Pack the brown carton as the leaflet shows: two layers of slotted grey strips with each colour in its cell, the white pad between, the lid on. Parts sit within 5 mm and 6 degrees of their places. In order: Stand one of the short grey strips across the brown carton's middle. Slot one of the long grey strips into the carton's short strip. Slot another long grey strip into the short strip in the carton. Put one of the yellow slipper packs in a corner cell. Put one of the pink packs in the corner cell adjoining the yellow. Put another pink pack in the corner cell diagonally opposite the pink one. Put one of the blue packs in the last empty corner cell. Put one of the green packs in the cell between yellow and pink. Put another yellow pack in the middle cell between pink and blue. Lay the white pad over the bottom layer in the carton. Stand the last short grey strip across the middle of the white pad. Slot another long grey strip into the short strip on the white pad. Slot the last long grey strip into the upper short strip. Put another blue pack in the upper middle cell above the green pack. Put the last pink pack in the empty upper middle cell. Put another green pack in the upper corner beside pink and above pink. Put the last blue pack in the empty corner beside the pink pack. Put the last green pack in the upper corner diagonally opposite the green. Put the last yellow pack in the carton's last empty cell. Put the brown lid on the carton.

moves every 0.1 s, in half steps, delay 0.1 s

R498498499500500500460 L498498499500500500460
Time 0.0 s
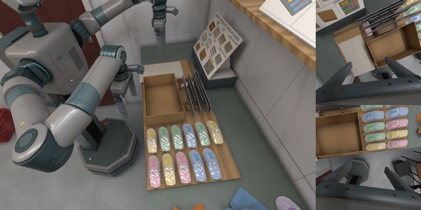C550 R458640368500600500484500401128e424586292 L497627470500600500484500401128e458572545

R495502495500508500460 L498496491500498500460
R494506484500522500460 L500494475499496502460
R491510473500540500460 L503492443497490505460
R490514462500554500460 L507488406495484509500
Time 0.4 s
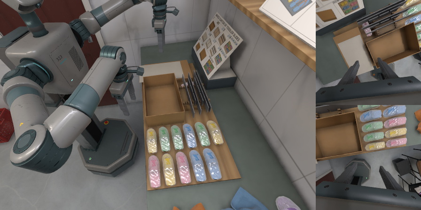C550 R457641366500600500473500404057e422586290 L497627466498600499487499401048e460571542

R489518456500564500460 L511484375493480511500
R488520451500568500466 L513482359492478512500e552486377
R488520453500568500500 L513480350492476514500e544486373
R485518455500568500500 L511480350490474514500e539488370
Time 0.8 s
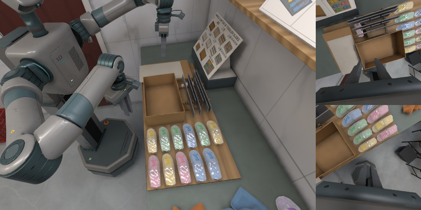C550 R456644359500600500442500419012e417588286 L499624446492600495498495400048e466570528

R485518455500568500500 L512480348489474511500
R487516455500568500500 L514480348489474511500
R489518456498568499500e462508473 L516480349489474511500
R489518456498568499500e461502475 L516480349487474509500
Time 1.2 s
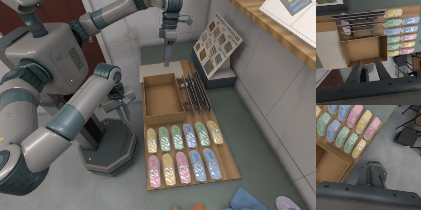C550 R454648350500600500411500454012e408590279 L502621416484598487517490402048e473568499

R487518455500568500500 L516480349487474509500
R487516457501568498500 L516480349485474508500
R487518455500568500500 L515480351485474508500
R487518455498566499500 L517480353485474508500
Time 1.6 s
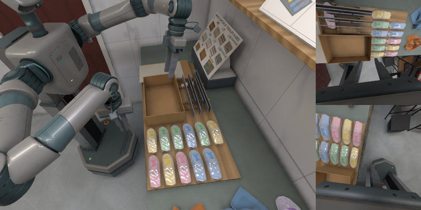C550 R452651342500600500400500494012e400591275 L505617389480595477533485407048e473569475

R489518458500566500500 L515480367486476507500
R489518458500568500500 L514484386488480505500
R489518458500568500500 L510486416491484502500
R489516458498568499500 L505490443494490500500
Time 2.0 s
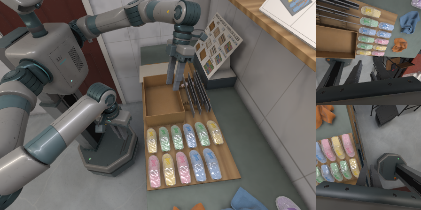C550 R450655333500600500406499535012e393593271 L508615367479593469545481413048e468570452

R489514464498558499500 L503494472494494498500
R491510473498546499500e472502488 L501496490496496499500
R494506484500528500500
R496502493500514500500
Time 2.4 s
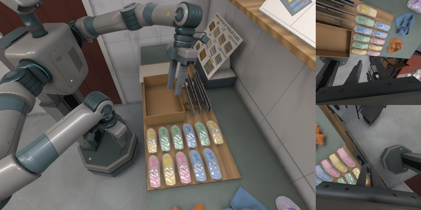C550 R449657328500600500420500560012e389594269 L509614363480592466548479415048e466571448

hold
hold
hold
hold
hold
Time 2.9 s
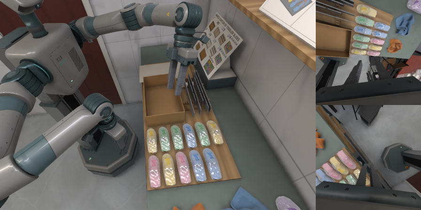C550 R449658327500600500422500563012e387594269 L509614363480592466548479415048e466571448

hold
R497496505 L494496507
L494496509
hold
R499496504
hold
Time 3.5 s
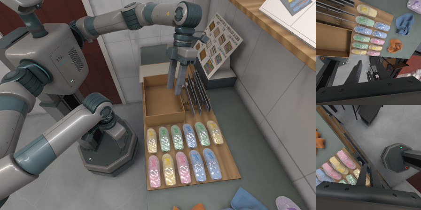C550 R448658328500600500422500563012e387594269 L508614363480592466548479415048e467571449

hold
hold
B500499504
B499497512
B498495524
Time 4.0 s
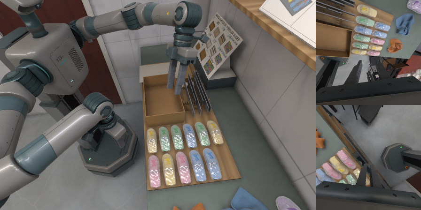C550 R449657328500600500422500562012e390594269 L509614364480592466548479415048e466571451

B498492535
B498490545
L497498503 B497488555
B497486563
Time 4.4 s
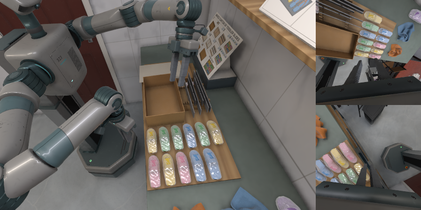C550 R459657337500600500415500553012e409594273 L514614380484592464558479421048e461571462

B497484570
B496483574
B496483578
B496483580
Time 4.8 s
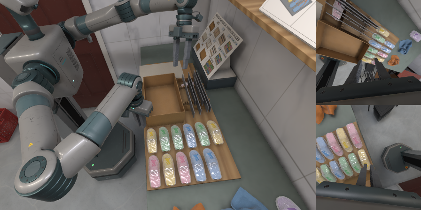C550 R474658357500600500406499534012e439594283 L519614410492592461573479435048e450571480

B496482580
B496483578
B497484574
B497485569
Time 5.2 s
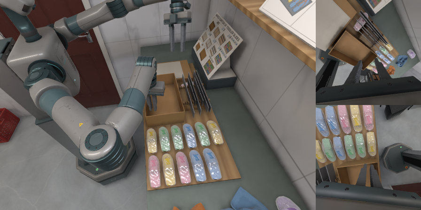C550 R484657379500600500401500514012e462594297 L517614440500592461585479451048e437571493

B497486562
B497488554
B497490544
B498492534
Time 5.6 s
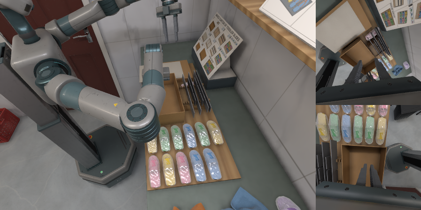C550 R490657400499600500400499495012e483594316 L511614467508592461592479468048e422571503

B499495523
B499498512
hold
hold
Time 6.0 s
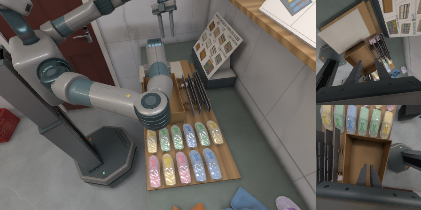C550 R491658409500600500401500488012e490594325 L507614477511592462595479475048e416571507

hold
hold
hold
R511502505501500496500
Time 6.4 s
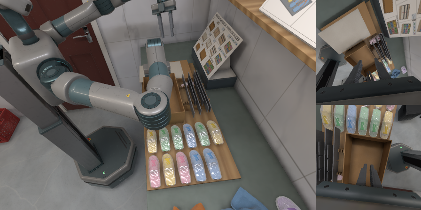C550 R491657409500600500401500488012e490594324 L507614477511592462594479475048e416571507

R530506512500500492500
R564512525502500484500
R595520538502502478500
R620526547503502472500
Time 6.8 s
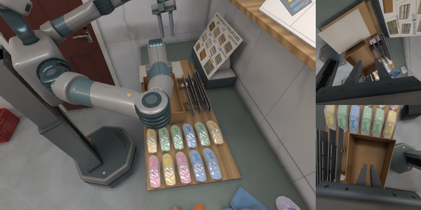C550 R498659412505600501401505488012e492595327 L507614477511592462594479475048e416571507

R633528550504502468500e518508548
R637528551504502468500
R633524550505502466500
R617522544504500470500
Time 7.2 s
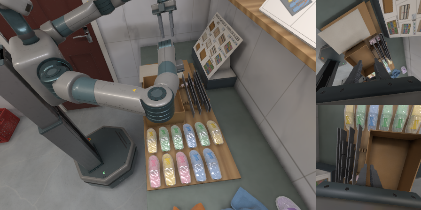C550 R521665420522598502403522490012e495597336 L507614477511592462594479475048e416571507

R598516537503500474500
R569510527503500480500
R545506518502500486500
R520502510
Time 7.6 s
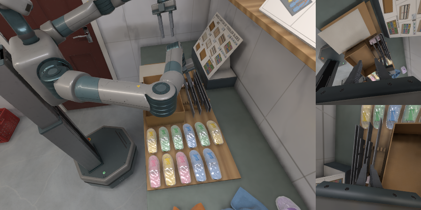C550 R538668426535594503407535491012e496599341 L507614477511592462594479475048e416571507

hold
hold
hold
R498504501
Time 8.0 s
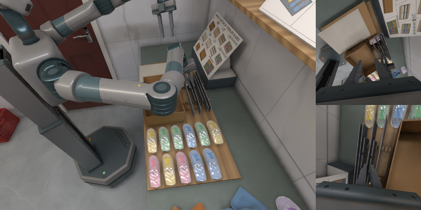C550 R540668427537593504408537490012e497599341 L507614477511592462594479475048e416571507

R498514501
R498522501
R498524501
R498518501
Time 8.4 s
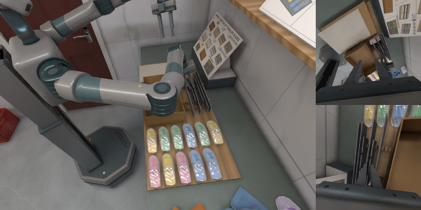C550 R540672427537593503408537491012e497601342 L507614477511592462594479475048e416571507

R496514501
R494508498
R492504500
R490502499
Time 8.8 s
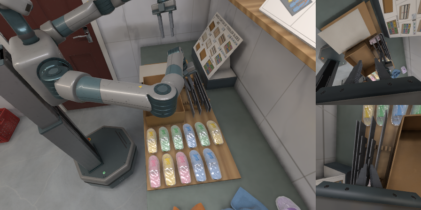C550 R540674427537593504408537491012e497602342 L507614477511592462594479475048e416571507

R488500499501502504500
R490500499498502516500
R494500498497500528500
R496500501496500536500
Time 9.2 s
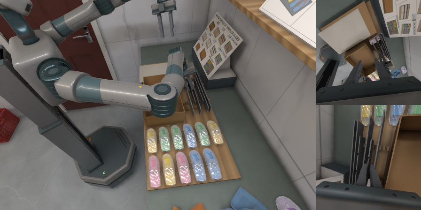C550 R538675427530595502405530491013e497602343 L507614477511592462594479475048e416571507

R496502501495500540500
R498504501495500540500
R498506501496500538500
R502508501500500525500e508502539
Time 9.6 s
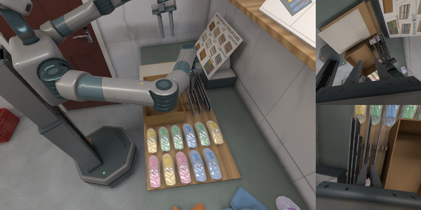C550 R539676427505600500401505490012e498602349 L507614477511592462594479475048e416571507

R503508503501500513500
hold
R500500500
hold
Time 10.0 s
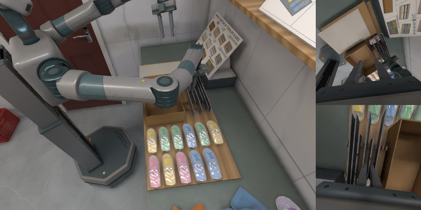C550 R539677427500600500400500490012e499602352 L507614477511592462594479475048e416571507

hold
R498498499499500498488
hold
R496498501500500500500
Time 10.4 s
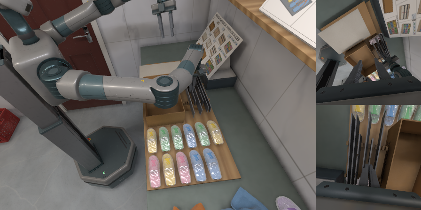C550 R540677427500600500400500490003e499602352 L507614477511592462594479475048e416571507

R496498501
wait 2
R496494501
R496480501
R496462501
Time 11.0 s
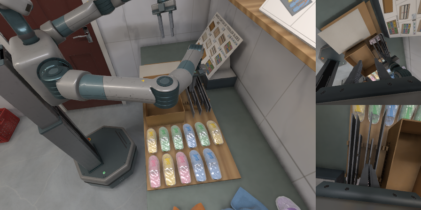C550 R540677427500600500400500490003e499602352 L507614477511592462594479475048e416571507

R496438501
R492424498498498499500
R480422497500486500500
R462432496500472500500
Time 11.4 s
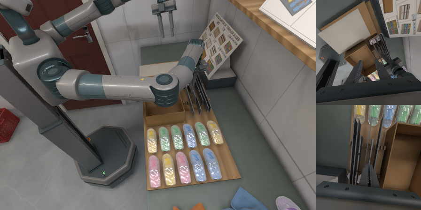C550 R539669427500600500401500490003e499599351 L507614477511592462594479475048e416571507

R438456494500452500500
R418478490498436499500
R406492489498426501500
R402496488499422502500
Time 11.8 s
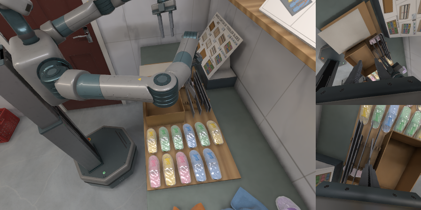C550 R528660426501600500408501460003e497595345 L507614477511592462594479475048e416571507

R399498489499422502500
R399498489499422502500e494496478
R399498489499422502500
R401498490499422502500
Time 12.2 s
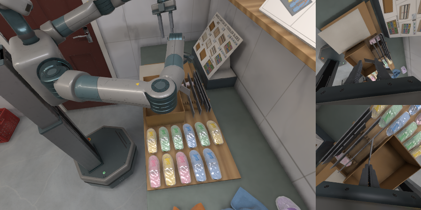C550 R511660424501600500437501423003e496595339 L507614477510592462594479475048e416571506

R404500489499424502500
R411504491499432502500
R436512493499452502500
R464520496499474502500
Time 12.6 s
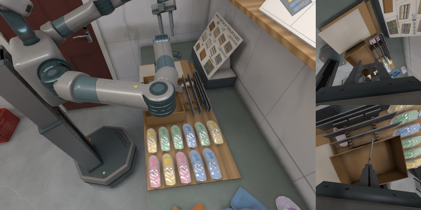C550 R496661422501600501476501403003e495596337 L507614477511592462594479475048e416571506

R486516498
hold
hold
hold
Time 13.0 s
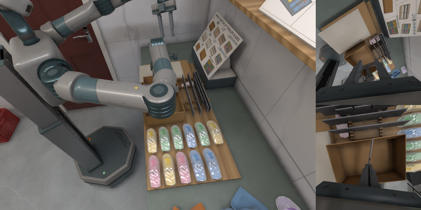C550 R493663422500600500483500401003e495597337 L507614477511592462594479475048e416571506

R496498501
R496500501
R498510501500498500500
R498522501500496500500
R498532501500490500500
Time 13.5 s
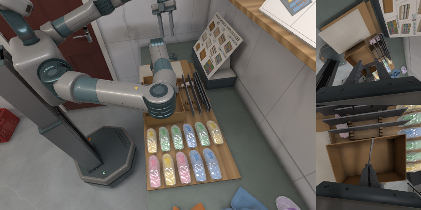C550 R493664422500600500483500401003e495597337 L507614477511592462594479475048e416571506

R496536501500482500500
R498538499501474498500
R496538499501468498500
R498538499501468498500
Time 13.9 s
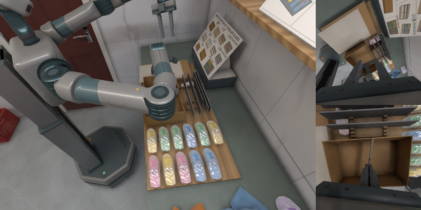C550 R493671422500600500495500400003e495601337 L507614477511592462594479475048e416571506

R496538501500470500500
R498540501500480500500e502510509
R498542501e501514511
R498540499
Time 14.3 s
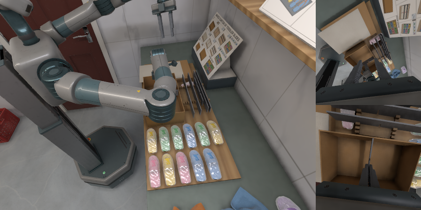C550 R493679422500600500511500401003e495603337 L507614477511592462594479475048e416571506

R496542499
R496542499
R498542499
R498536501
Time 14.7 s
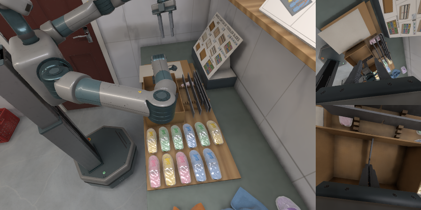C550 R493687422500600500512500401003e495607338 L507614477511592462594479475048e416571507

R498528501
R496516501
hold
hold
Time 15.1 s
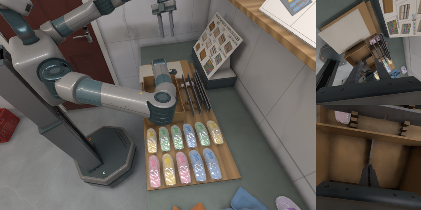C550 R493691422500600501512501401003e495609338 L507614477511592462594479475048e416571507

hold
R498498499498500499510
hold
hold
R498498501
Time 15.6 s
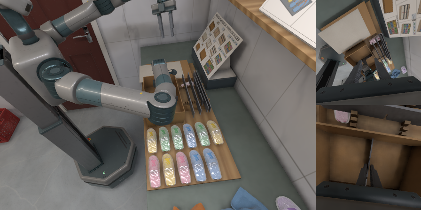C550 R493692422500600500512500401013e495609338 L507614477511592462594479475048e416571507

R498490501
R498476501
R498454501
R498432501
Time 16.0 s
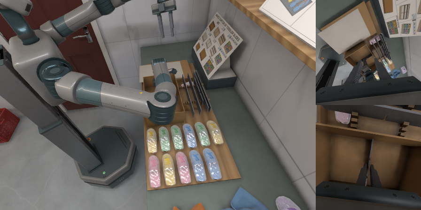C550 R493690422500600500512500401013e495609338 L507614477511592462594479475048e416571507

R496410499
R496390499e502452494
R503386503500506500500e502448499
R515398506500520500500e502452509
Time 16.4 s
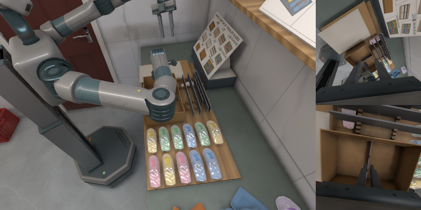C550 R493671422500600500511500401013e495600337 L507614477511592462594479475048e416570507

R532428513500540500500
R551460520500562500500
R564484523500576500500
R569496527500584500500
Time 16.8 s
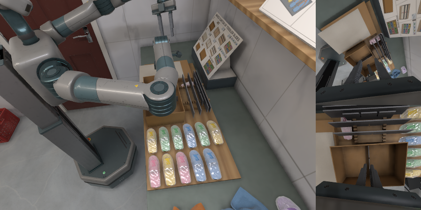C550 R501662425500600500479500402013e496596340 L507614477511592462594479475048e416571506

R569498527500584500500
R569498527500586500500
R569498527499584498500e509498542
R570498525499584498500e509496544
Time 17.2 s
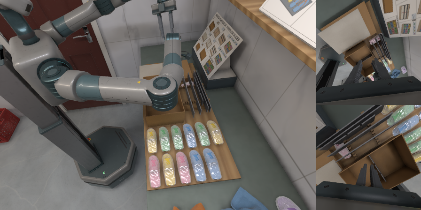C550 R514662429499600500433499426013e498596346 L507614477511592462594479475048e416571507

R569498527501584498500e508494546
R570498525501586498500
R564506525501580498500
R554520521501568498500
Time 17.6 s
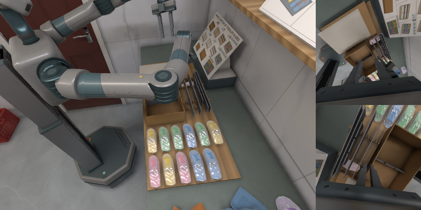C550 R527662434499600500405499469013e499595353 L507614477511592462594479475048e416571507

R537532516501548498500
R521534508
R505524503
R500512500501502498500
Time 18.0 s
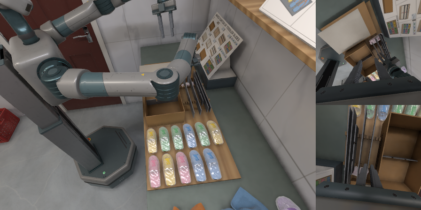C550 R532668436499600500401499490013e499598357 L507614477511592462594479475048e416571507

hold
hold
hold
R496508501
R494520500
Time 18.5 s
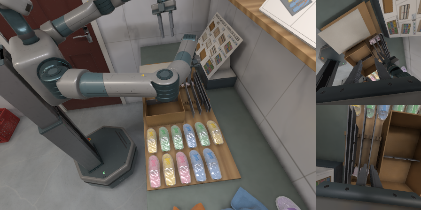C550 R532669436500600500400500490013e500599357 L507614477511592462594479475048e416571507

R494532500
R496534499
R498532499
R498526499
